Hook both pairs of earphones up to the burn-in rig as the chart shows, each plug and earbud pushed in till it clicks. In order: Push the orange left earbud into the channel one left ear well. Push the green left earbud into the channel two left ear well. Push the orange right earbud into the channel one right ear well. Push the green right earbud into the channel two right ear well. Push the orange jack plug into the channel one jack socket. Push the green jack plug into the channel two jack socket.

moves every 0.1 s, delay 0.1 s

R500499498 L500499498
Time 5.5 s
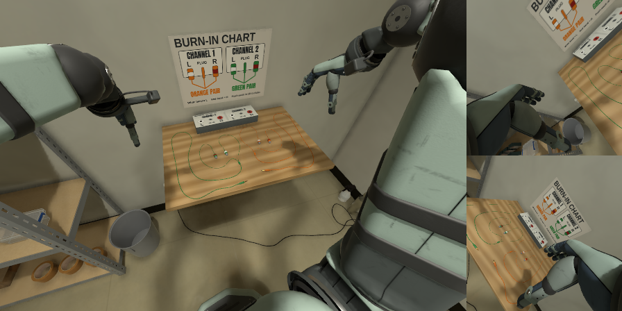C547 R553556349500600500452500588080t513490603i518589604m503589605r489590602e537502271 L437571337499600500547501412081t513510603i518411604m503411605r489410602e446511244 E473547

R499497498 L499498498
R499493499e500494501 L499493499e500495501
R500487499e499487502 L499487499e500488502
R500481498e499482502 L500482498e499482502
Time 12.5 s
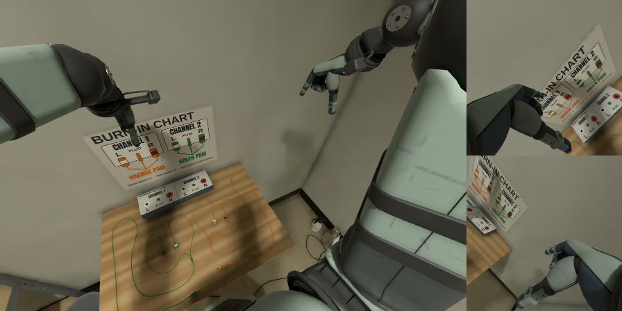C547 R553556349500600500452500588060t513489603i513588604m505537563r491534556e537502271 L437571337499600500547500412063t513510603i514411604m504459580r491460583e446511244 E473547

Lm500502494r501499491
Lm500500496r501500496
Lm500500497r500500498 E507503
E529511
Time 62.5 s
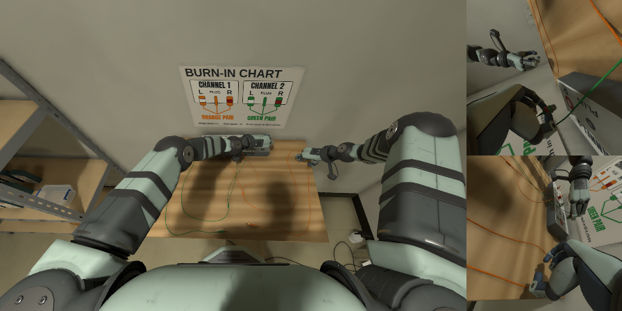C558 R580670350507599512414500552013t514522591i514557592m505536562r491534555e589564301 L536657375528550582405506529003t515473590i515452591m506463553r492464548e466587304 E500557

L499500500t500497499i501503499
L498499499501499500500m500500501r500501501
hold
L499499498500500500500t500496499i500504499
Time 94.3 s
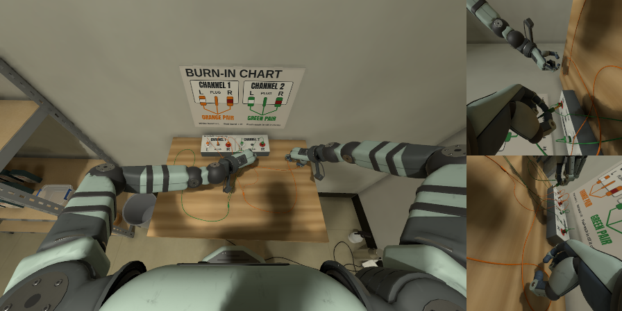C558 R568670350507599512415500552010t515523590i514556592m506536562r491534556e608571288 L516653349511569572406531485000t515470590i516455592m505464557r492465551e421603294 E500557

L510498525510512509500e520479517
L510498526510511509500e526474519
L509499527511511509500e528477516
L508501526511511509500e530481513
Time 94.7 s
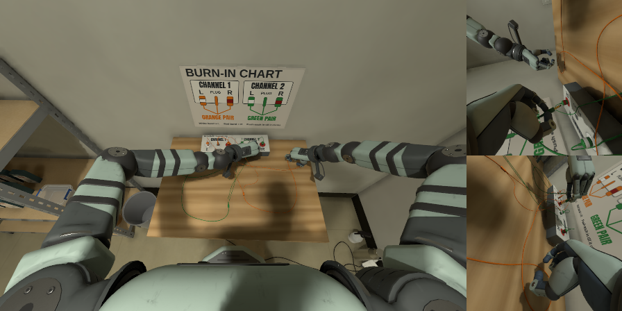C558 R568670350507599512415500552010t515523590i514556592m506536562r491534556e608571288 L521653361516559579402518506000t515470590i516455592m505464557r492465551e430595301 E500557

L507502525510510508500e530486509
L505502522508508506500e527493505
L502502517505505503500e521500502
L500502510502502501500e512504500
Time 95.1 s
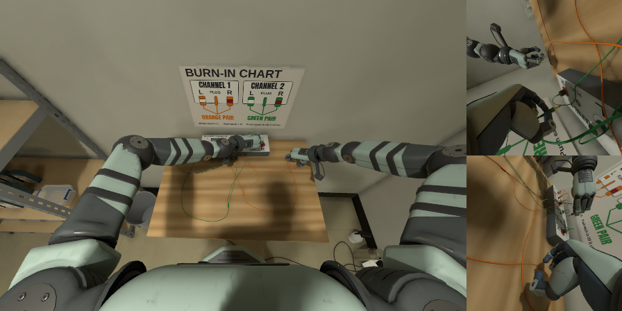C558 R568670350507599512415500552010t515523590i514556592m506536562r491534556e608571288 L524653372521550584402505521000t515470590i516455592m505464557r492465551e441588305 E500557

L499501504
L499500501
hold
hold
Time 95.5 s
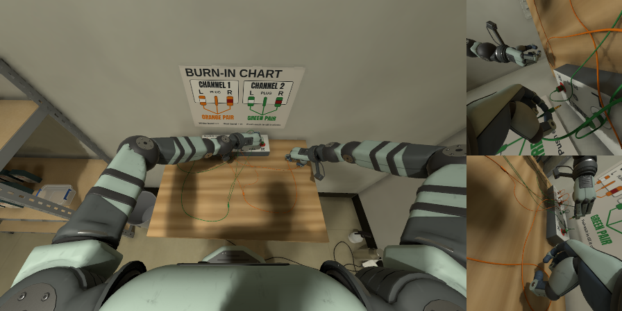C558 R568669350507599512415500552010t515523590i514556592m506536562r491534556e608571288 L524654375522549584403504522000t515470590i516455592m505464557r492465551e444589305 E500557

hold
L499504498500500501500
L499508498
L499510498500500501500
L498510498
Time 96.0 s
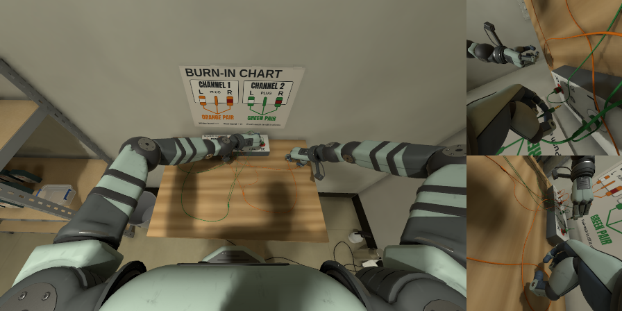C558 R568669350507599512415500552010t515523590i514556592m506536562r491534556e608571288 L524656374521550584403504522000t515470590i516455592m505464557r492465551e445590305 E500557

L498508498
L499505499
L499502498
L499501498
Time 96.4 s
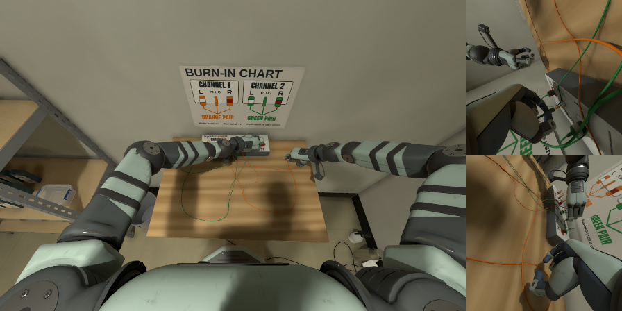C558 R568670350507599512415500552010t515523590i514556592m506536562r491534556e608571288 L524660374521550584403503522000t515470590i516455592m505464557r492465551e447593304 E500557

hold
hold
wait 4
L498498499
hold
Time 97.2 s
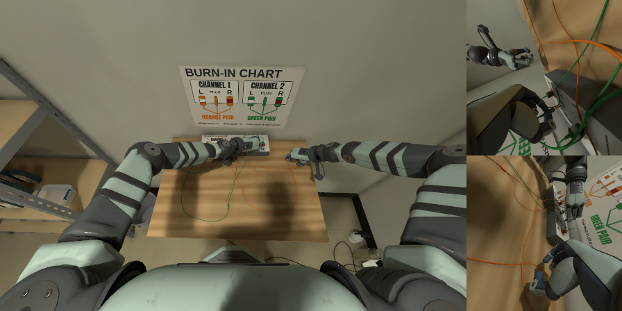C558 R568669350507599512415500552010t515523590i514556592m506536562r491534556e608571288 L524660374521550584403503522000t515470590i516455592m505464557r492465551e447593304 E500557

hold
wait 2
L499500498501500501500
L499502498
L499503499e507502499
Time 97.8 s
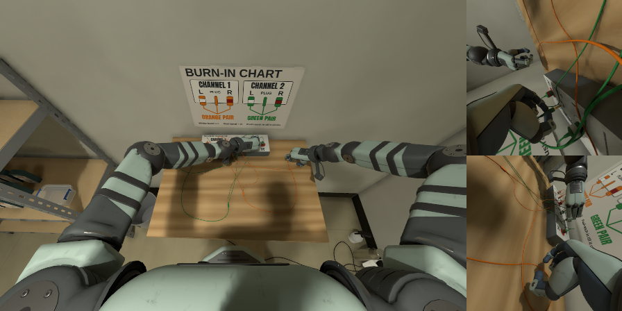C558 R568669350507599512415500552010t515523590i514556592m506536562r491534556e608571288 L524660374520549585403502522000t515470590i516455592m505464557r492465551e447593304 E500557

L499504499e507503499
L499502499
L499502498
hold
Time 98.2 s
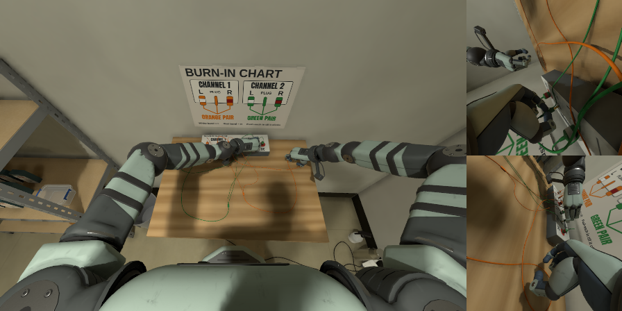C558 R568669350507599512415500552010t515523590i514556592m506536562r491534556e608571288 L524662374520549585403502522000t515470590i516455592m505464557r492465551e448594304 E500557

hold
hold
L499501499t501496498i501505497r500500499
L499502499t501495498m500499499r500499498
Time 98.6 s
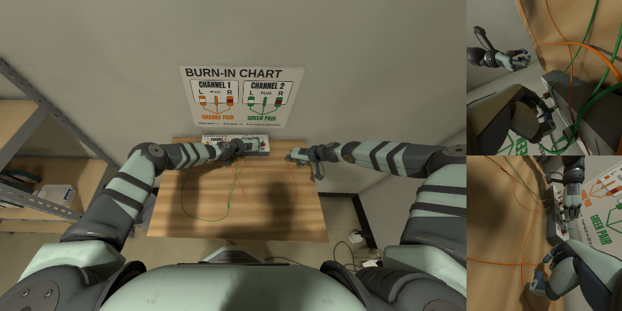C558 R568669350507599512415500552010t515523590i514556592m506536562r491534556e608571288 L524662374520549585403502522000t515470590i516455592m505464557r492465551e448594304 E500557

L499503499t501494498m500499498
L499504499t501495498r500499498
L499505498m500500498r500499498
L499506498t502494498i501506497m500500498
